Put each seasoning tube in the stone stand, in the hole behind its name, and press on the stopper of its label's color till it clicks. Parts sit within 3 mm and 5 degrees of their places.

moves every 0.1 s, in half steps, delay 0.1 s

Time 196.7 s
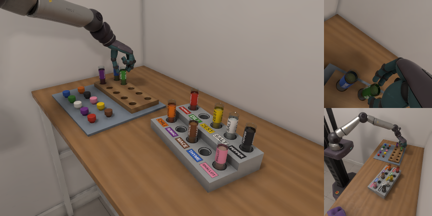C529 R461585489500600500584500555027t515525625i524567625m506567625r490540566l479539559e399506396

Rt500505500i500495500m500495500
Rt500505500i500495500m500495500
R499498498t500500499i500499500m500495500
Rt500505499i500497499m500498499
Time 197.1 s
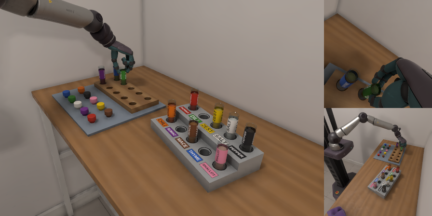C529 R461585489500600500584500555021t515527625i524563626m506562626r490540566l479539559e399506396

Rt501515496i499493498m500495497r500500498l500500498
Rt502523493i498490497m500492496r500500497
Rt502524492i498489496m500490496l501500497
R500486496i498488496r500500497
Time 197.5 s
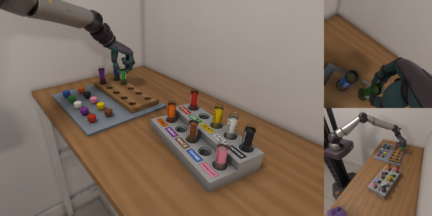C529 R461585489500600500584500555018t515530624i524563626m506562625r490540563l479539557e399506397

R500466496m499489495r500500497l501500498
R513446482t503523492l500500498
R539434457r500500497l500500498e507452478
R565432430500502500500
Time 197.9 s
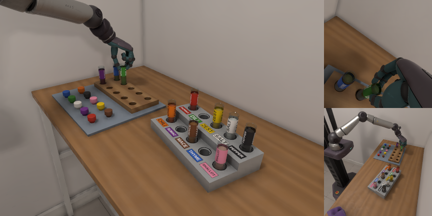C529 R463578487500600500584500555018t515530624i524563625m506562625r490540560l479539555e400501394

R583436412501504502500i498488496r500501497l500501498
R590442404501506502500
R594446399500506500500
R596448398498508501500r500501498l500501498
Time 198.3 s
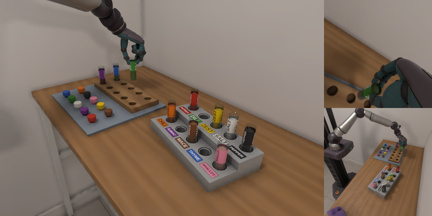C529 R477568472500600501585500553018t515530624i524563625m506562625r490541558l479540553e404489387

R597450396497508499500
R595452397500508500500
R595454397500508500500r499501499
R595456397500508500500
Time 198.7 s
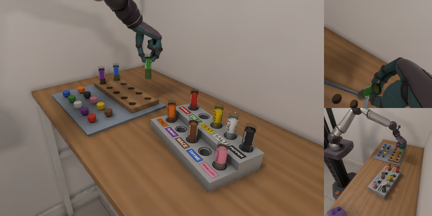C529 R493560455500600500587500549018t515530624i524563625m506562625r490542556l478541551e411479380

R597458396500510500500
R597460396499510498500
R599462395500510500500e545476465
R599468395500508500500
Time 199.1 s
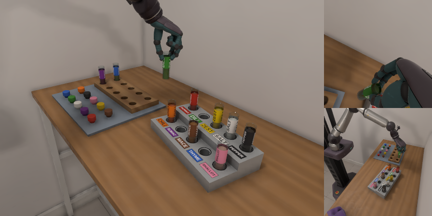C529 R510554438500600500590500544018t515530624i524563625m506562625r490542556l478541551e419473372

R600476394500508500500
R600490394500508500500
R599508395500508500500
R586538406
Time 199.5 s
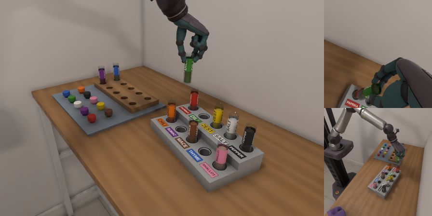C529 R527552420500600500592500539018t515530624i524563625m506562625r490542556l478541551e429471367

R566574427500506500500
R540598452
R521600476
R508576489
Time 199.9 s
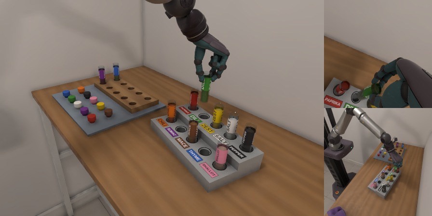C529 R536566411499600500593501537018t515530624i524563625m506562625r490542556l478541551e438475366

R500544496
hold
hold
hold
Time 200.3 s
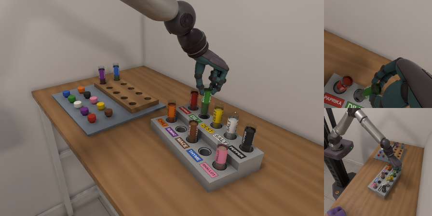C529 R536571410500600500593500537018t515530624i524563625m506562625r490542556l478541551e440476367

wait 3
R501506497
R501514497
R501522497
R500526496
R500528496
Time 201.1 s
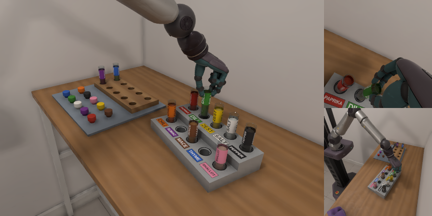C529 R536574411500600500593500537018t515530624i524563625m506562625r490542556l478541551e441478368

R498530496
R499526498
R497520499
R499510498
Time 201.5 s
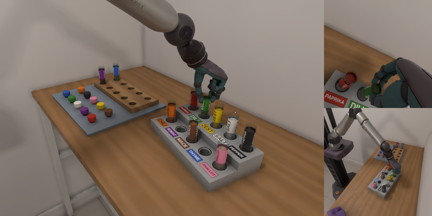C529 R536579410499600500593501537018t515530624i524563625m506562625r490542556l478541551e443479369

hold
hold
hold
R499496498t502512497i499493498m500495498
R499494498t499500500i500499500m500499500
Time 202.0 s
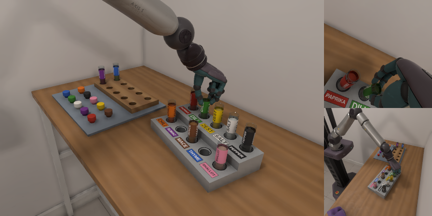C529 R536580410500600500593500537018t515529624i524563625m506562625r490542556l478541551e443480369

Rt500498500i500502500m500502500
Rt500496500i500504500m500504500
Rt500491500i500512500m500511500r500499502l500499502
Rt500489500i500513500m500513500r501497503l501497503
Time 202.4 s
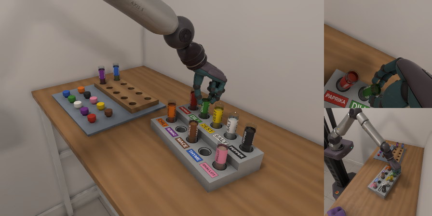C529 R536579410500600500593500537028t515524625i524568626m506567625r490542556l478541551e443479369

Rt500493500i500509500m500509500r500499506l501498505
Rr500499504
Rr500500503
R499482498i499499500r500500502l500500502
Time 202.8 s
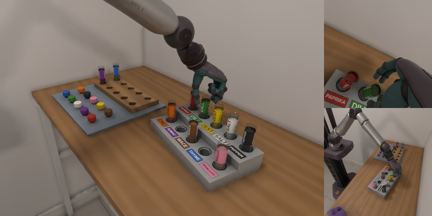C529 R536579410500600500593500537044t515517624i524577626m506576625r490540562l479539556e443479369

R497456499r500500502
R479438516r500500502l500500502
R445440542500498500500r500500502
R412456566500496500500r500500502l500500502
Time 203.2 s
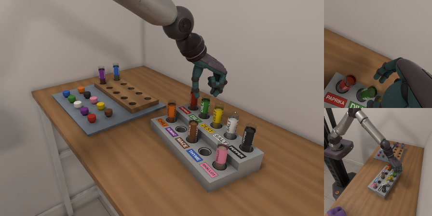C529 R533572413500600500593500537044t515517625i523576626m506576625r490540564l478539558e438476368

R394470582r500500502e408494535
R388480588500494500500e408500536
R386486589500494500500
R388490588500492500500
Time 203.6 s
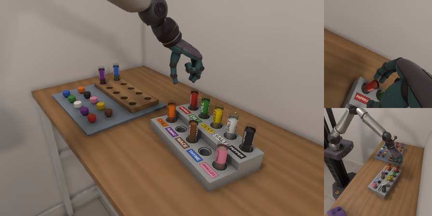C529 R515568428500600500592500540044t515517625i523576626m506576625r490540566l478539560e423475374

R387492586500492500500
R387494586500492500500
R385496587500492500500
R386496589500492500500
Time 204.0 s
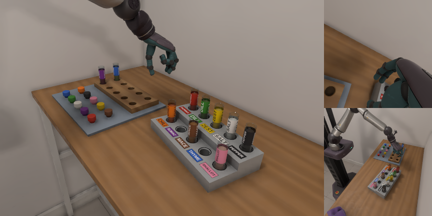C529 R496567443500600500590500544044t515517625i523576626m506576625r490540566l478539560e409477378

R388498588500492500500
R388498588500490500500
R387498586500490500500
R385500587500492500500
